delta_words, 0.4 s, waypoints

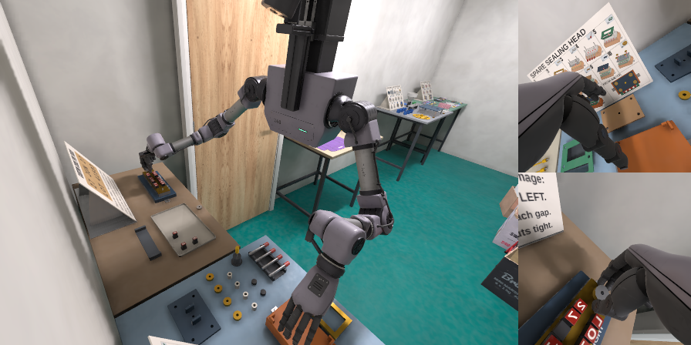R -562 730 1188, 0 100 0, -77 0 63, 24, tips 15 24 125, 22 63 126, 5 64 125, -12 42 56, -28 40 51. L 148 596 344, 0 100 0, 69 0 72, 96, tips 15 12 123, 26 -105 124, 5 -106 125, -16 -106 122, -40 -102 103. Base. Camera 795, 4 51 86, 100 -8 0

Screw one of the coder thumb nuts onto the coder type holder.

R right 1 near 1 ccw 45 open 24t500489500i501515500m500514500r500499505l500499505 L away 1 B500500500
